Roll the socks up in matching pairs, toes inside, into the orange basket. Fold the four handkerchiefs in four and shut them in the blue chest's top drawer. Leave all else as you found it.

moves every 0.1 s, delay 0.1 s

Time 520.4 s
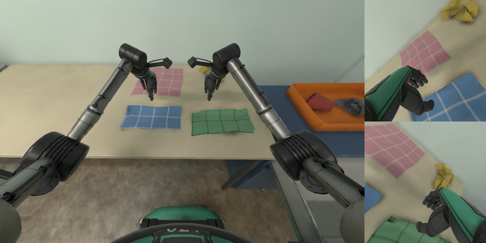C552 R534602370500599483500517599046t515516624i521578626m504577625r488577622l472580609e577577285 L470603370499599483500483401045t515483624i521423626m504423625r487422622l473420610e432577284 E500545

hold
hold
hold
hold
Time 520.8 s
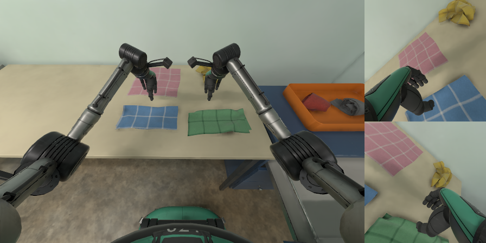C552 R534602370500599483500517599046t515516624i521578626m504577625r488577622l472580609e576577285 L471603371500599483500483401045t515483624i521423626m504423625r487422622l473420610e432577284 E500545

hold
hold
hold
R501501496501493500500t500498500i500502500m500502500r500502500l500502500 L499501497501507499500t500503500i500498500m500498500r500498500l500498499
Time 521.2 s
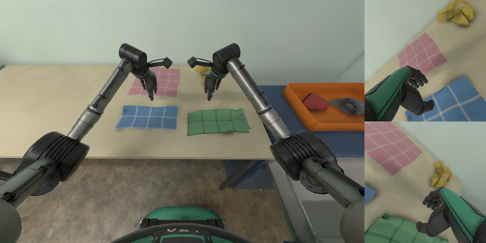C552 R534602370500599483501517599046t515516624i521578626m504577625r488577622l472580609e575577285 L470602370500599483500483401045t515483624i521423626m504423625r487422622l473420610e431577284 E500545

R504503493501486501500 L499503495501513499500
R505504492501484502500r500502500 L499504493501516499500t500502500
R504504492501484502500 L498504493501516498500l500499500
R503504491501483502500 L498504494501517498500
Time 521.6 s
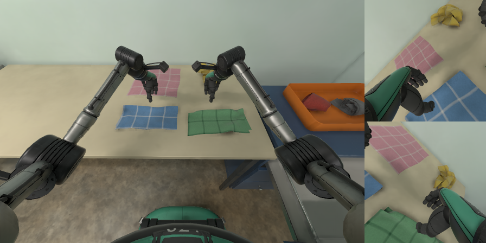C552 R535603368501599484485516598049t515515624i521579626m504579625r488579622l472581609e579578282 L470604369498599485485484402049t515486624i521421626m504421625r487420622l473418609e428578282 E500545

R504504491501483502500 L498504494501517498500
R504504492502484502500 L498504494501516498500
R504504492501484502500 L498504494501516498500
R504504492501483502500 L498504493501516498500
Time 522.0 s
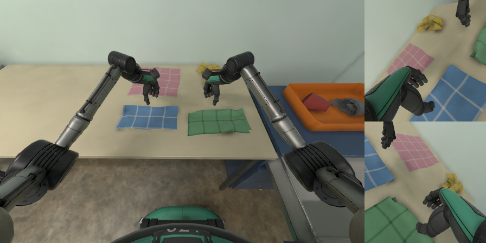C552 R537605365503599486464514592050t515515624i521579626m504579625r488580622l472581609e584580279 L470605367497599487464486408049t515486624i521421626m504421625r487420622l473418609e425579279 E500545

R505504492501483501500 L498504493502516498500
R504504492501484501500 L498504494502516499500
R504504492501484502500 L498504494501516499500
R504504492501484502500 L498504494501516498500
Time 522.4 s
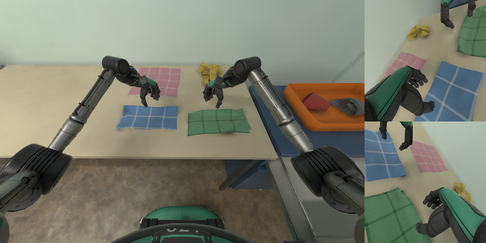C552 R538607362504599489440511579050t515515624i521579626m504579625r488580622l472581609e588580276 L469607364496599490441490420049t515486624i521421626m504421625r487420622l473418609e422579277 E500545

R505504491501484502500 L498504494501516498500
R504504491501483502500 L498504494501516498500
R504504492502483502500 L498504494501516498500
R504504492502484501500 L498504493501516499500
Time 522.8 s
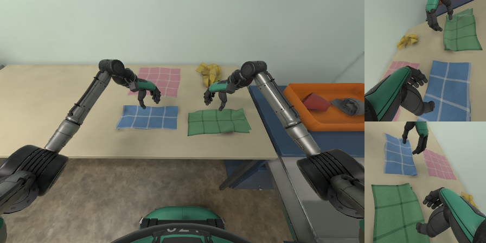C552 R540608358504600492424508565050t515515624i521579626m504579625r488580622l472581609e591580275 L468609362496600493425492434049t515486624i521421626m504421625r487420622l473418609e420579276 E500545

R505504492501484501500 L498504493501516499500
R504504492501483502500 L498504494501516498500
R504503492501483502500 L497504494501516498500
R504504492501484501500 L498504494501517499500
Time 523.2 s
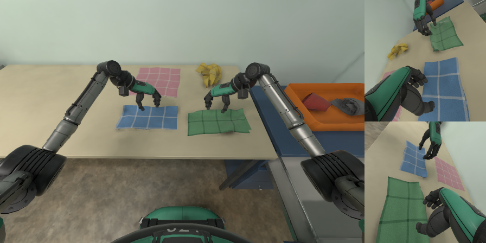C552 R542611355503600496409505542050t515515624i521579626m504579625r488580622l472581609e593580274 L467611359497600496410495456049t515486624i521421626m504421625r487420622l473418609e419578276 E500545

R505504492501484501500 L498504494501517499500
R505504492501484502500 L498504494501516498500
R504503491501484502500 L498503494501516498500
R504504492501484501500 L498503494501516499500
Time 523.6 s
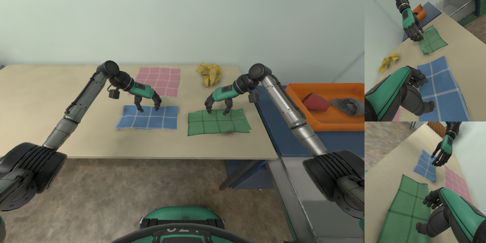C552 R544612352502600498402502519050t515515624i521579626m504579625r488580622l472581609e593579274 L466613356498600498402498479049t515486624i521421626m504421625r487420622l473418609e419577277 E500545

R504504492501484501500 L498503494501515499500
R503502495500490501500 L499503496500509499500
hold
hold
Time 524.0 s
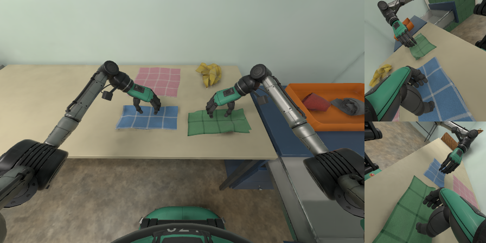C552 R545614349500600500400500498050t515515624i521579626m504579625r488580622l472581609e594578275 L465614354500600500400500499049t515486624i521421626m504421625r487420622l473418609e420576279 E500545

L499499499500500500500
hold
L500500500
hold
R501500500
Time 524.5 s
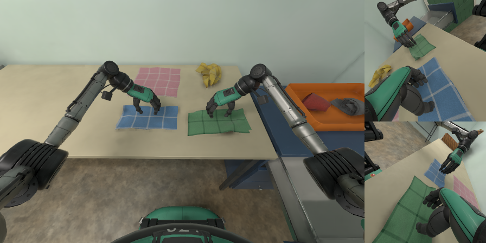C552 R545614349500600500400500498050t515515624i521579626m504579625r488580622l472581609e594578275 L465614354500600500400500499049t515486624i521421626m504421625r487420622l473418609e420576279 E500545

hold
hold
hold
R500504499
R500508499
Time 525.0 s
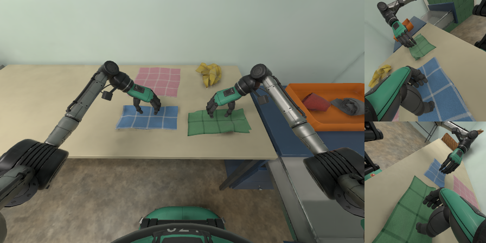C552 R545614349500600500400500498050t515515624i521579626m504579625r488580622l472581609e594578275 L466614354500600500400500499049t515486624i521421626m504421625r487420622l473418609e420576279 E500545

R500510499
R500509500501499500500
R500509500
R500509500
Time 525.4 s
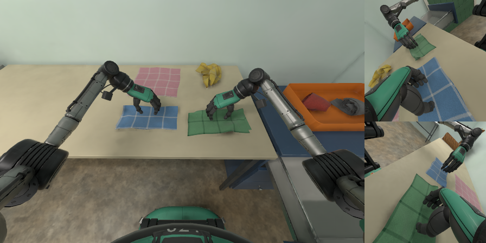C552 R545618349500600500400500497050t515515624i521579626m504579625r488580622l472581609e593579274 L466614354500600500400500499049t515486624i521421626m504421625r487420622l473418609e420576279 E500545

R500506499
hold
hold
hold
R500501500
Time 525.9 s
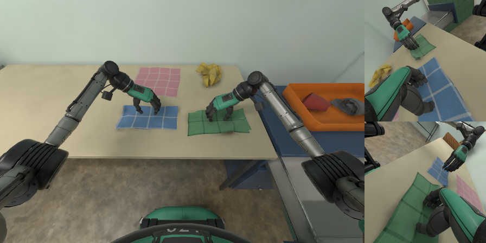C552 R545620349500600501400500497050t515515624i521579626m504579625r488580622l472581609e593580273 L466614354500600500400500499049t515486624i521421626m504421625r487420622l473418609e420576279 E500545

R500504500
R500506500
R500506500
R500507500
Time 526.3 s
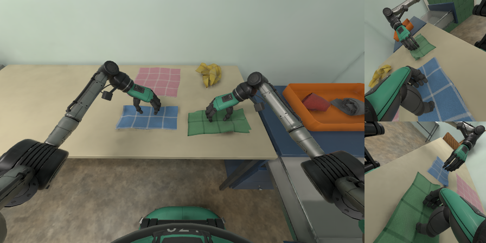C552 R545621349500600501400500497050t515514624i521579625m504579625r488580622l472581609e593580274 L466614354500600500400500499049t515486624i521421626m504421625r487420622l473418609e420576279 E500545

Rt501500500
R501507500
Ri501501500 L500500501
Rm501501501
hold
Rm500501501
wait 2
Rt500505500i499495500m500496500r500495500l500496500
hold
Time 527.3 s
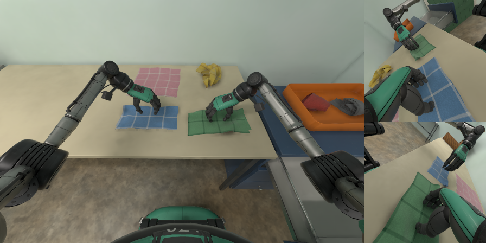C552 R545621349500600501400500497050t515514624i522579625m504579625r488580622l472581609e593580274 L465614354500600500400500499049t515486624i521421626m504421625r487420622l473418609e420576279 E500545

Rm500495500r500495500l500496500
Rt500505500i500495500m500496500r500495500l500496500
Rm500496500r500495500l500495500
Rt500505500i500495500m500496500r500495500l500495500
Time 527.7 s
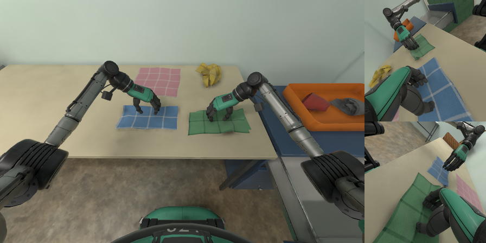C552 R546621349500600501400500497043t515516624i521575625m504574625r488572622l472575609e593580274 L465614354500600500400500499049t515486624i521421626m504421625r487420622l473418609e420576279 E500545

Rt500505500i500495500m500496500r500495500l500495500
Rt500505500i500495500m500496500r500495500l500495500
Rt500506500i500495500m500496500r500495500l500495500
R500506499t500506500i500495500m500496500r500495500l501495500
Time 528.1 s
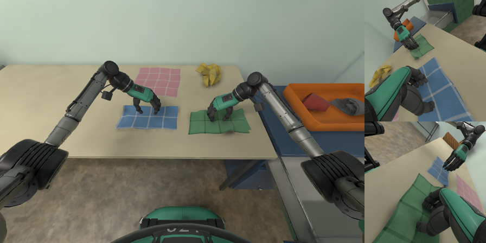C552 R546621349500600501400500497038t515517624i521572625m504569625r488567622l472569609e593580274 L465614354500600500400500499049t515486624i521421626m504421625r487420622l473418609e420576279 E500545

Rt500506500i500495500m500496500r500495500l501494500
R501507500t500507500i500495500m500496500r500495500l500494500
Rt500507500i500495500m500496500r500495500l500495500
Rt500508500i500494500m500496501r500494500l500495500
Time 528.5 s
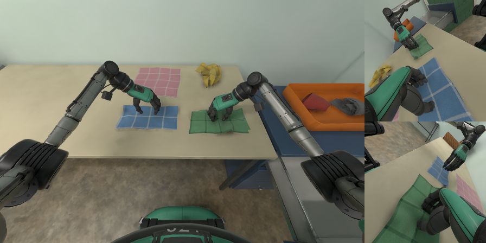C552 R546621349500600501400500497029t515521625i521566626m504564625r488559622l472561609e593580274 L465614354500600500400500499049t515486624i521421626m504421625r487420622l473418609e420576279 E500545

R500507499t500505500i500494500m500496501r500494500l500494500
Rt500502499i500494500m500495500r500494500l500494500
Ri500494499m500494499r500494500l500494500
Ri500494500m499494500r500494500l500494500
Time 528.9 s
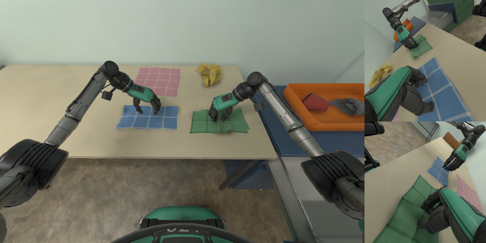C552 R545621349500600501400500497020t515524625i521560626m505558625r488552622l472554610e593580274 L465614354500600500400500499049t515486624i521421626m504421625r487420622l473418609e420576279 E500545

Ri501500500m499495500
Rm500495500
Ri500502500m500495500
Rm500495500
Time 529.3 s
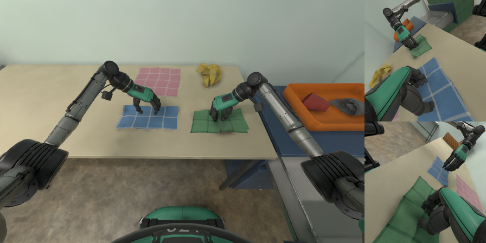C552 R545621349500600501400500497014t515524624i521557625m504551625r488547622l472549610e593580274 L465614354500600500400500499049t515486624i521421626m504421625r487420622l473418609e420576279 E500545

R501507499t501511499i500497499m500499499r500502500l500502500
Rt503528492i500488496m501495497r500501500l500501500
Rt505543482i499480491m501491494
R500507500t506541479i498480490m501488494r500499500l500499500
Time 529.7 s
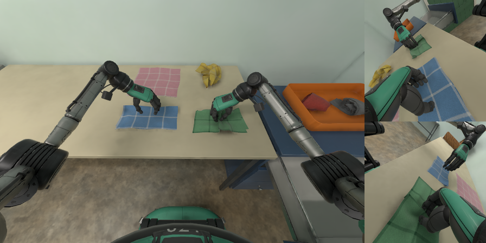C552 R546621349500600501400500497001t516534623i521552624m504548624r488548622l472550610e593580274 L465614354500600500400500499049t515486624i521421626m504421625r487420622l473418609e420576279 E500545

Ri498480490
Rt505539479i498479490m502487494
Rm501486493
Rt505540478i498478489
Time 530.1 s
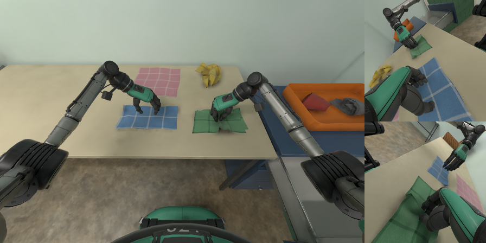C552 R546621349500600501400500497000t516535623i521552624m505548625r488548622l472549610e593580274 L465614355500600500400500499049t515486624i521421626m504421625r487420622l473418609e420576279 E500545

Ri498477489
hold
Ri498477488
Rt505541477i498476488
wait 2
Rt505542477
R500507499
R500504499
R500499499i497476487
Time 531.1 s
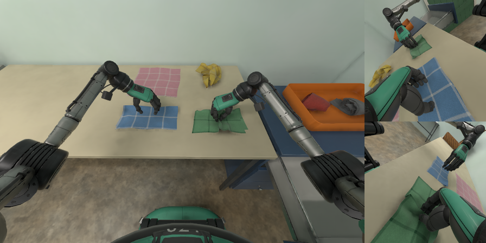C552 R546621349500600501400500497000t516535623i521551625m505548626r488547622l472549609e593580274 L465614355500600500400500499049t515486624i521421626m504421625r487420622l473418609e420576279 E500545

R499495499
R499491500t505542476m501485491
R500488500
R500487500
